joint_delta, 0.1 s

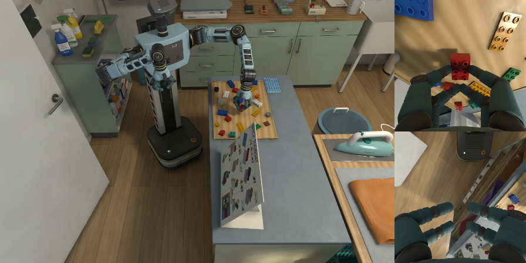R joints 110 47 -79 105 111 -111 -27, 415 -180 1145, 0 0 -100, 0 100 0, 19, tips 19 -18 109, 19 17 109, -19 17 109, -19 -17 109. L joints 108 42 -124 78 -64 63 49, 574 239 924, 8 -19 -98, 92 39 0, 25, tips 19 20 130, 19 -21 131, -19 -5 126, -19 5 126. Torso joints 686. Base. Camera 1472 -561 2037, -58 32 -75, 50 86 -3

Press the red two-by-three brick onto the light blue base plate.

R500500500500500500501501t500500500i500500500m500500500r500500500 L551620478564469527519485t500476489i500538479m500520487r500480487 B500500500
